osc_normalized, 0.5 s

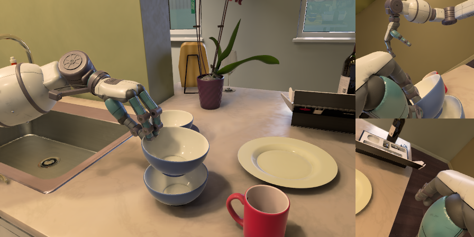R 823 -100 273, 0 0 -100, 100 0 0, 119, tips 21 -14 152, 30 130 154, 6 130 155. L 611 330 159, 18 -49 -85, -30 80 -52, 0, tips 22 -48 152, 29 -68 154, 6 -68 155. Camera 336 -134 428, 57 71 -40, 76 -64 -6

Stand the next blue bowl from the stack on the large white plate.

[0.000, -0.001, 0.000, 0.000, 0.000, 0.000, -1.00, 0.000, 0.000, 0.000, 0.000, 0.000, 0.000, 0.000, 0.000, 0.000, 0.183, -0.094, 0.039, -0.007, -0.004, 0.000, 0.99, 0.000, 0.000, 0.000, 0.000, 0.000, 0.000, 0.000, 0.000, 0.000]
